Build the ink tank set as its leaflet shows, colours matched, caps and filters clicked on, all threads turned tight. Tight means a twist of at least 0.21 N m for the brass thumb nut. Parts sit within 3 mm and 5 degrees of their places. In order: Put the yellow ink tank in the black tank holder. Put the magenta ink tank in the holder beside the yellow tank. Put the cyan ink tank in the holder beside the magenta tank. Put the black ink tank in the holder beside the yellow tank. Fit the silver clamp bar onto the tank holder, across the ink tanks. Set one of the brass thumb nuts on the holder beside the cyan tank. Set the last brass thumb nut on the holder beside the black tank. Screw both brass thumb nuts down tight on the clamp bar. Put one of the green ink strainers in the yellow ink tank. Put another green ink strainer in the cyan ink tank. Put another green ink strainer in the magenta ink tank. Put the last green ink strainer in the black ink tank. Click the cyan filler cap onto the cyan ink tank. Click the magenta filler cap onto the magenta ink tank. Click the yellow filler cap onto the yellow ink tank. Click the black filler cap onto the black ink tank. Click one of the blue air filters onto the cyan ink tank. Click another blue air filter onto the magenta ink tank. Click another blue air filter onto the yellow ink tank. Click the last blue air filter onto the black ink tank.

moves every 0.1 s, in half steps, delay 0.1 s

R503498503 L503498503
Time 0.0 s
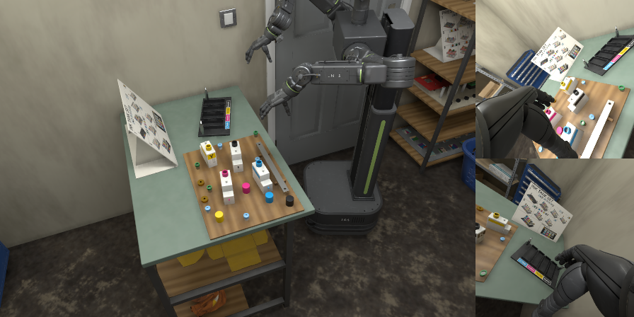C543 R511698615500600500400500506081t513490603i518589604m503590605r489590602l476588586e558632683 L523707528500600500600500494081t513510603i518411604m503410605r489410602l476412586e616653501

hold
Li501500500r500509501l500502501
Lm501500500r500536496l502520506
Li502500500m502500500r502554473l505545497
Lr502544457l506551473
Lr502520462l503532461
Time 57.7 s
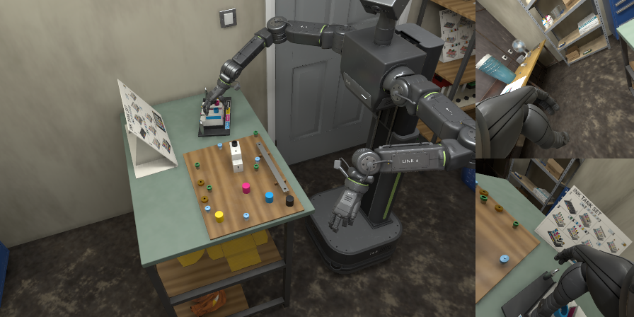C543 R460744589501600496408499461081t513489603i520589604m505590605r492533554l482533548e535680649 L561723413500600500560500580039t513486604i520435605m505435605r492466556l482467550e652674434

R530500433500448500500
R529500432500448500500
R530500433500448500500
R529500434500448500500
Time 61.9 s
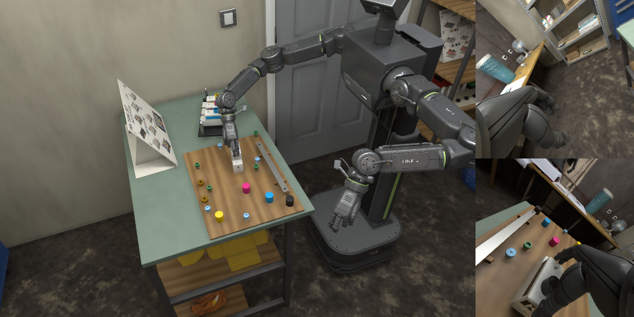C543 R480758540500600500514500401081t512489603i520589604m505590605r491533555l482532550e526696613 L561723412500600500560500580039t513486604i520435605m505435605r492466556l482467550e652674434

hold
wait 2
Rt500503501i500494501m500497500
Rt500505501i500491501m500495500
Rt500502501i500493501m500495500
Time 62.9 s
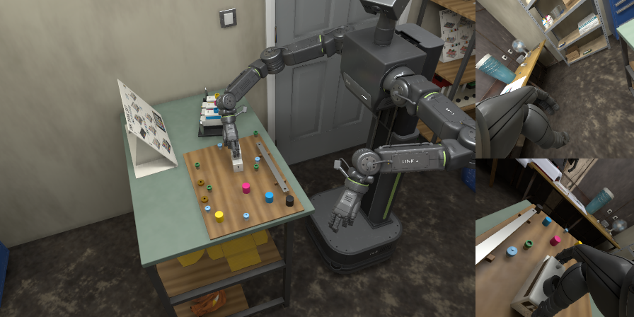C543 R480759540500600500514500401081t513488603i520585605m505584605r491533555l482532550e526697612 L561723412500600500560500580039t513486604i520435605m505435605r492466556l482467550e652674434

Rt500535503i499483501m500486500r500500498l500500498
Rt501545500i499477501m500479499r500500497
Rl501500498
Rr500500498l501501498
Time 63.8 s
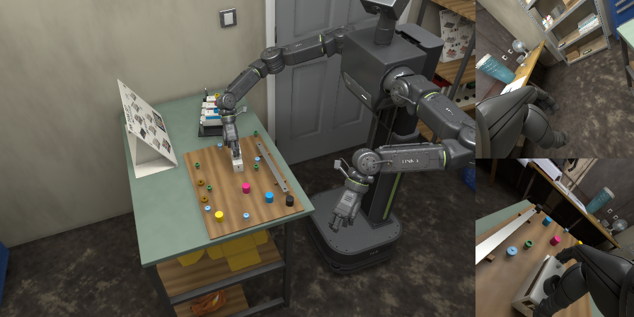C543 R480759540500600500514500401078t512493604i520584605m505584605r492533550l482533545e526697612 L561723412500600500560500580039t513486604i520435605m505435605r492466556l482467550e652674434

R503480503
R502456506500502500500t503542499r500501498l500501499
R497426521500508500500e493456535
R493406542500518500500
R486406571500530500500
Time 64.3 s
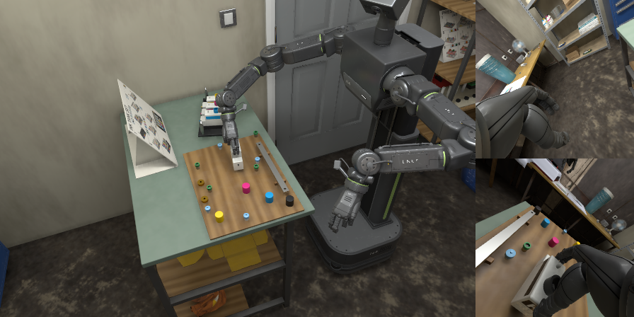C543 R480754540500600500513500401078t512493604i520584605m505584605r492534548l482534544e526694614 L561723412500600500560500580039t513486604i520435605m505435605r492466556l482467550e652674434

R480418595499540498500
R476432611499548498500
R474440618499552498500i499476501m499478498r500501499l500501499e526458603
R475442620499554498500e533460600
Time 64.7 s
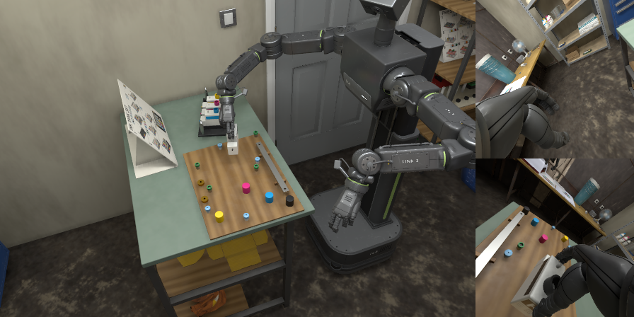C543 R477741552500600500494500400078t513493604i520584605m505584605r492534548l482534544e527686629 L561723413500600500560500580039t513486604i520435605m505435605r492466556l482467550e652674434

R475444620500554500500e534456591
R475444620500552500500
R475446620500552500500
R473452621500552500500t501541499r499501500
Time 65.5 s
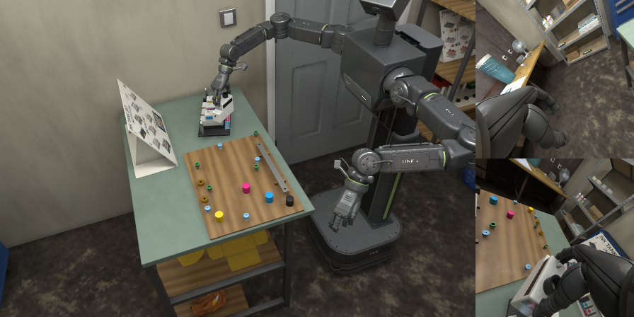C543 R468726589500600500441500419078t513493604i520584605m505584605r491536547l481535543e539677655 L561723413500600500560500580039t513486604i520435605m505435605r492466556l482467550e652674434

R474496618500554500500e536490540
R472498620500554500500
R473500621500552500500
R475500620500552500500
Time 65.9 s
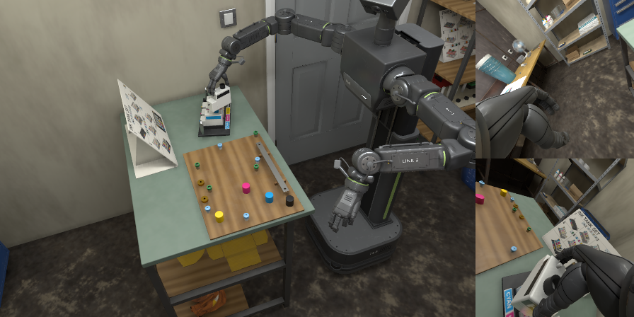C543 R464726607500600500421500439078t512493604i520584605m505584605r491536547l481535543e544675662 L561723413500600500560500580039t513486604i520435605m505435605r492466556l482467550e652674434

R475498620500552500500
R475498620501554502500
R475498620501554502500
R475500620503554500500
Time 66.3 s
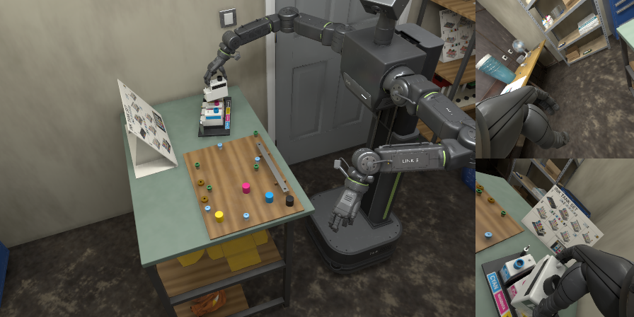C543 R460726625500600499407500463078t512493604i520584605m505584605r491536547l481535543e549676666 L561723413500600500560500580039t513486604i520435605m505435605r492466556l482467550e652674434

R474504615500552500500
R476530603500546500500
R481560583501538502500e491510495
R488590554501526502500e484516487
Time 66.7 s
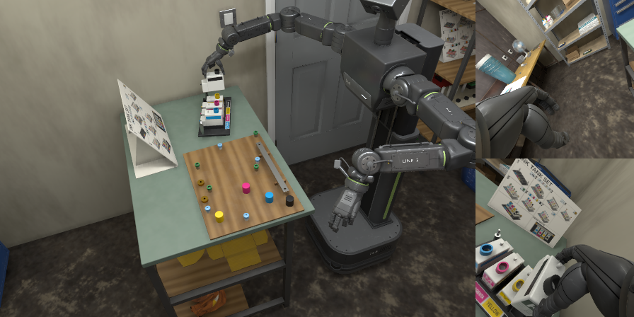C543 R455727643500600499401500490078t512493604i520584605m505584605r491536547l481535543e550676667 L561723413500600500560500580039t513486604i520435605m505435605r492466556l482467550e652674434

R496608529t500540500i498475501m500478499
R500606513
R503594503
R503562500
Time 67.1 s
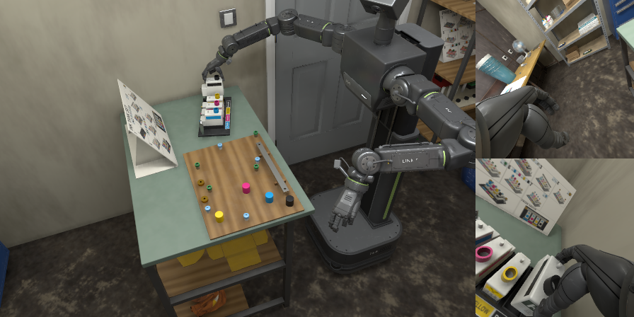C543 R454742650500600499400500501078t512493604i520583605m505584605r491536547l481535543e548679666 L561723413500600500560500580039t513486604i520435605m505435605r492466556l482467550e652674434

R503534497
hold
hold
R503500500t503541500i499477501
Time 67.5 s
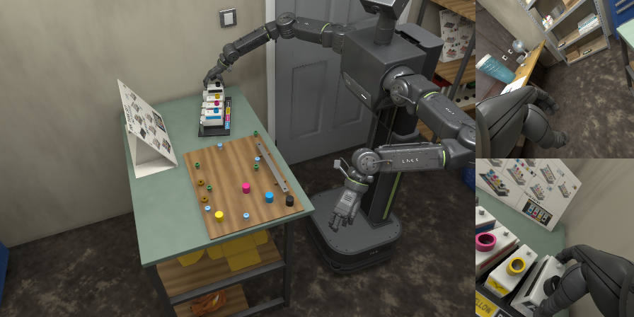C543 R454750650500600500400500501078t511492604i520583605m505583605r491536547l481535543e547682664 L561723413500600500560500580039t513486604i520435605m505435605r492466556l482467550e652674434

hold
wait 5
R498498501502502499500
R496502501504502499500
R496508501
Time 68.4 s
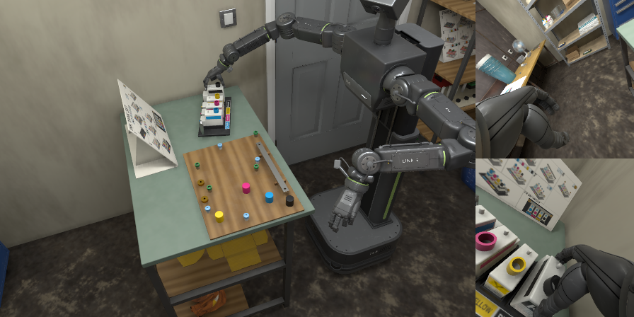C543 R454750650500600500400500502078t512492604i520583605m505583605r491536547l481535543e547682664 L561723413500600500560500580039t513486604i520435605m505435605r492466556l482467550e652674434

R497514500
R500516500
R503514500
R503512500
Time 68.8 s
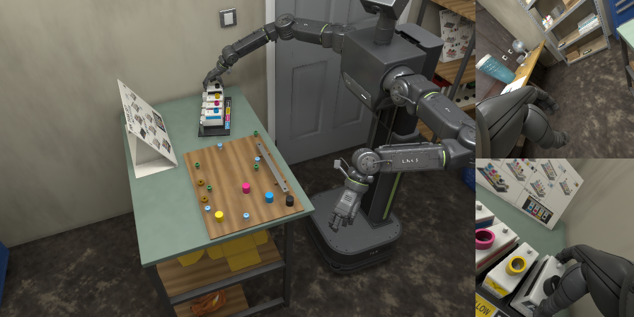C543 R453752650500600502400500502078t512492604i520583605m505583605r491536547l481535543e546683663 L561723413500600500560500580039t513486604i520435605m505435605r492466556l482467550e652674434

R503508500t504541500i498476501
hold
hold
hold
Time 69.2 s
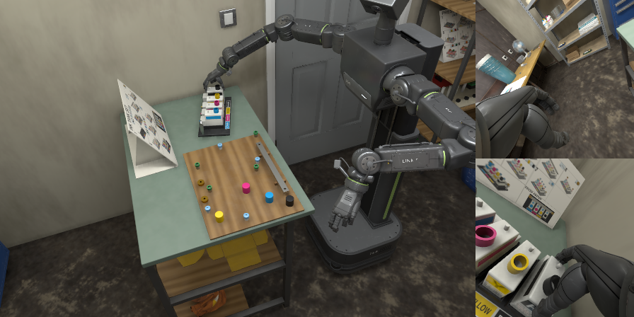C543 R453754650500600502400500502078t513492604i520583605m505583605r491536547l481535543e545683662 L561723413500600500560500580039t513486604i520435605m505435605r492466556l482467550e652674434

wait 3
R502498499t501541500
hold
hold
R503506500
R503512500
R503516500
R503516500
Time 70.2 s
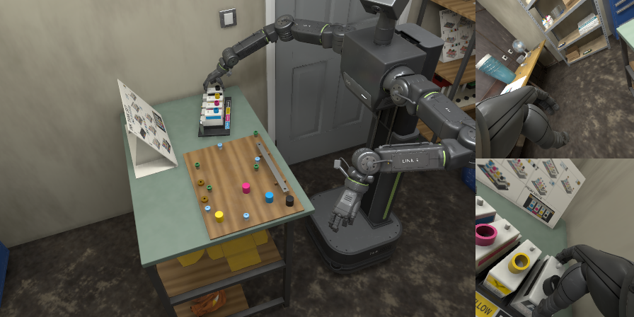C543 R453755650500600502400500502078t513492604i520583605m505583605r491536547l481535543e545684662 L561723413500600500560500580039t513486604i520435605m505435605r492466556l482467550e652674434

R503514500
hold
R502504499
hold
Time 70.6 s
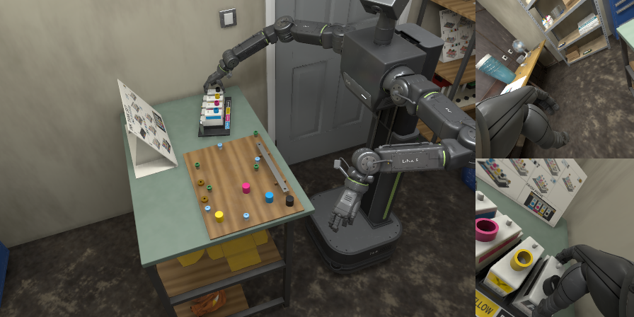C543 R453757650500600502400500502078t513492604i520583605m505583605r491536547l481535543e545685661 L561723413500600500560500580039t513486604i520435605m505435605r492466556l482467550e652674434

hold
Rt500540500
hold
hold
hold
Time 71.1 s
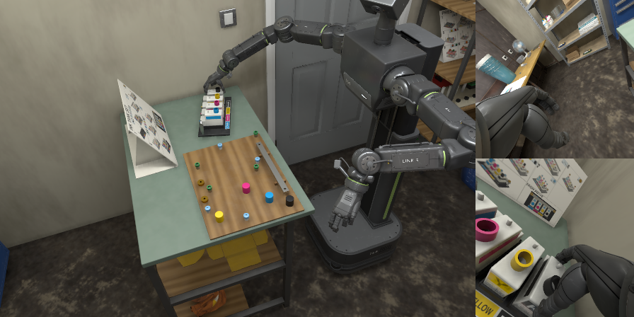C543 R453757650500600502400500502078t512492604i520583605m505583605r491536547l481535543e545685661 L561723413500600500560500580039t513486604i520435605m505435605r492466556l482467550e652674434

L504500499
L505502496501498502500
L505506491
L505508488504496502500
L504512483
L503514482506496501500
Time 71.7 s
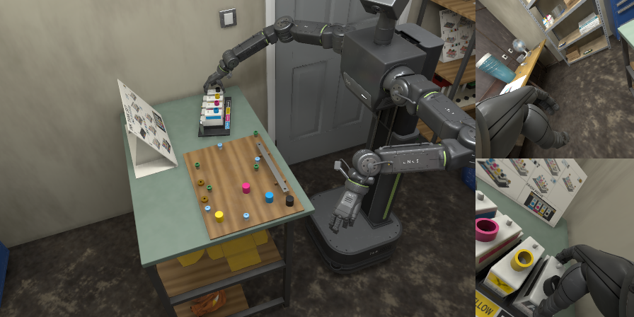C543 R453757650500600502400500502078t512492604i520583605m505583605r491536547l481535543e545685661 L561724412499600501559500580039t513486604i520435605m505435605r492466556l482467550e652674434

L499516480507496502500e492538496
L495516481e489536496
L489516483505498503500e483528496
L483514486504500502500e478526495
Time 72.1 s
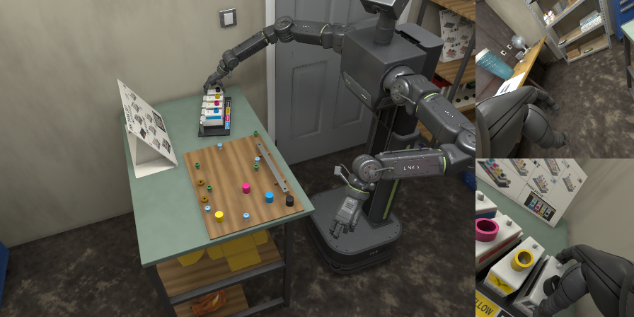C543 R453757650500600502400500502078t512492604i520583605m505583605r491536547l481535543e544685661 L561726409499600504558497582039t513486604i520435605m505435605r492466556l482467550e651678434

Re497500500 L477512485e472510495
L474506485503502500500e468504493
R503498500 L472500482500504500500e467498491
Rt502540501e497500500 L473494481497504500500e466492494
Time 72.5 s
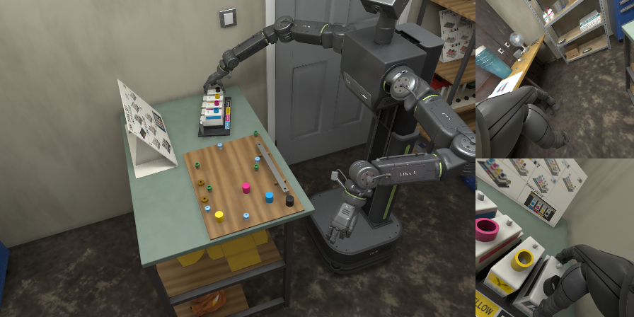C543 R453757650500600502400500502078t512492604i520583605m505583605r491536547l481535543e544685661 L558728407498600507558496581039t513486604i520435605m505435605r492466556l482467550e648681434

L475488479494504499500e468488493
Re496498498 L476484478493502498500e471486496
L481480477493502498500e475486495
Re499498498 L485480479492502499500e476482496
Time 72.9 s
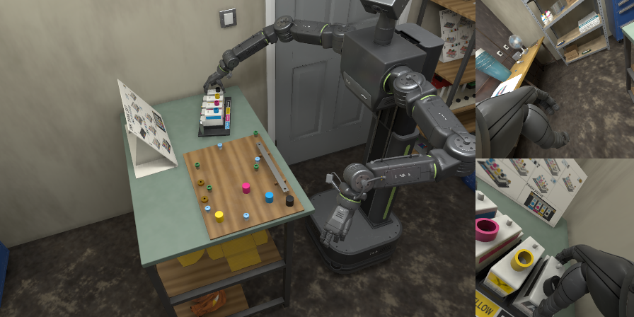C543 R453757650500600502400500502079t512492604i520583605m505583606r491536547l481535543e544684661 L553727403499600505560496580039t513486604i520435605m505435605r492466556l482467550e643679433

L489480481e482484497
L494482484494500499500e486486499
L497484487494500499500e489490499
Re499506498 Le492492499
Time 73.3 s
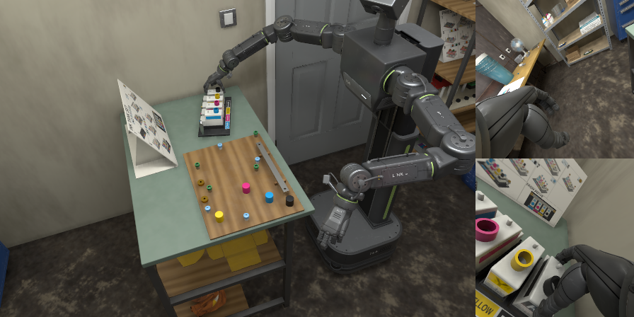C543 R453757650500600502400500502079t512492604i520583605m505583606r491536547l481535543e544684661 L551725400500600502560499580039t513486604i520435605m505435605r492466556l482467550e640677433

hold
Rt503540501m500480499
hold
hold
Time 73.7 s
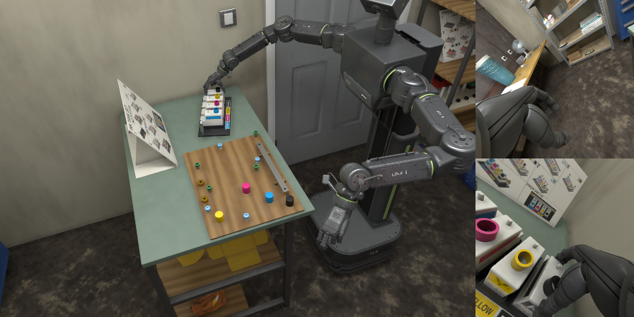C543 R453757650500600502400500502079t512492604i520582605m505583606r491536547l481535543e544685661 L551724399500600500560500580039t513486604i520435605m505435605r492466556l482467550e640676432

hold
hold
hold
L502500499
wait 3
Rt502530503i499482502m499485500
R503498500t501510502i500494501m500495500
R503496500t500499500i500501500m500501500
Rt500499500i500501500
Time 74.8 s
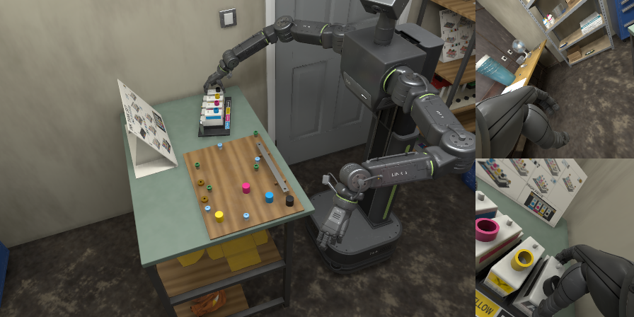C543 R453757650500600502400500502080t512491604i520583605m505584606r491536547l481535543e545685661 L551724399500600500560500580039t513486604i520435605m505435605r492466556l482467550e640676432

R503494500t500499500i500501500m500502500
R503488500t500499500i500502500m500502500
R503478500t500499499m500504500
R503468500i500503499m500503500
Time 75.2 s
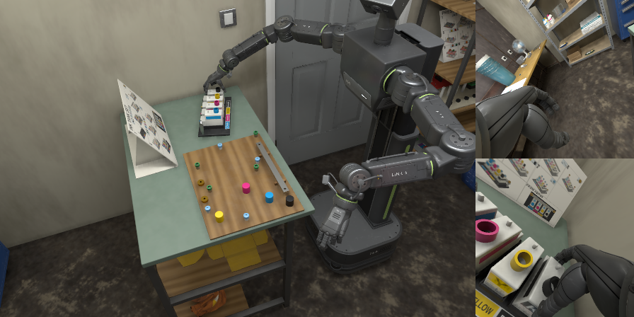C543 R453756650500600502400500502081t512488603i520586605m505586606r491536547l481535543e545684661 L551724399500600500560500580039t513486604i520435605m505435605r492466556l482467550e640676432

R503462500t501500500i500503499r500499504l500499503
R501462502m500501500r500499503
R501472502t500501501r500498506l501498505
R503484500r500500503l500500503
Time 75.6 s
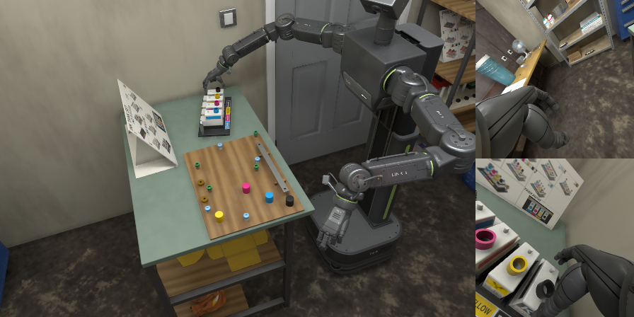C543 R453751650500600502400500502081t513488603i520590604m505589606r491535550l481534545e546683663 L551724399500600500560500580039t513486604i520435605m505435605r492466556l482467550e640676432

R503492500r500500503l500500501
Rl500500501
Rt500501500r500500502
hold
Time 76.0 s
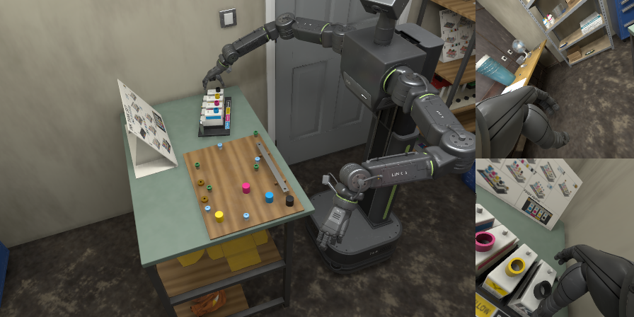C543 R453750650500600502400500502081t512489603i520590604m505589606r491534553l481534548e546682663 L551724399500600500560500580039t513486604i520435605m505435605r492466556l482467550e640676432

R503494497t500503501i500493502m500498500r500499502l501499502
R508476488t500508502i500487502m500492500
R518456472500498500500t500513501i500485501m500489499 L499500506
R537456441500494500500t500511501i500489500m500489500 L495510528500506500500
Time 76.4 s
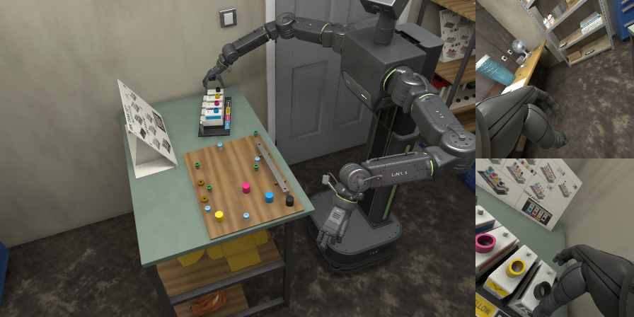C543 R453748649500600502400500502075t512495605i520580606m505584606r491534556l482532550e546682664 L550724399500600500560500580039t513486604i520435605m505435605r492466556l482467550e640676432

R556468411500490500500t500510500i500490500m500488500 L488522557500512500500
R568484388497488500500t500510500i500496500m500488500 L482536591500518500500
R575494378497486500500t500509500i500496500m500493500 L475546614500522500500
R575500375497486500500t500502500i500496500m500495500e504494505 L473554630500524500500
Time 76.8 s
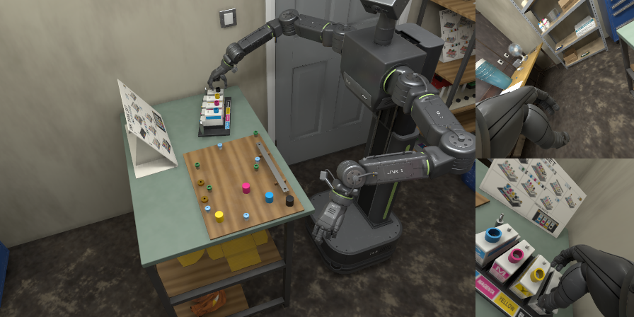C543 R461744636500600502400500498048t512508605i520569606m505569605r491533556l482532550e550680667 L548727407500600499565500576039t513486604i520435605m505435605r492466556l482467550e640676432

R577506374499486498500t500502500m500497500 L471556634503524500500
R577516374499486498500t500502500 L470556636503524500500
R578526375499486498500 L470556636503526500500e455510499
R577534376499486498500t500501499i500498499m500498499 L470556636500526500500e446510501
